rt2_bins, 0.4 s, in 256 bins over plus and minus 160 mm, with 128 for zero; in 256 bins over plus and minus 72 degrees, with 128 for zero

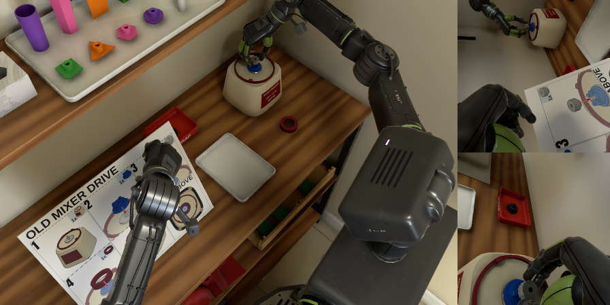R 588 -434 167, 1 1 -100, 61 80 1, 21, tips 15 28 125, 24 64 126, 6 64 126, -10 41 66, -22 39 60. L 513 93 294, 69 5 -72, -8 100 0, 30, tips 15 -15 124, 15 -78 126, 7 -43 74, -10 -40 66, -21 -39 60. Base. Camera 75 409 1144, 32 -45 -84, -80 -60 1

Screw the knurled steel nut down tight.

0 128 127 128 128 128 100 248 129 139 124 127 124 126 127 124 125 128 128 126 129 128 126 128 128 128 128 128 128 174 128 128 128 128 128 128 128 128 128 128 128 128 128 128 128 128 128 128
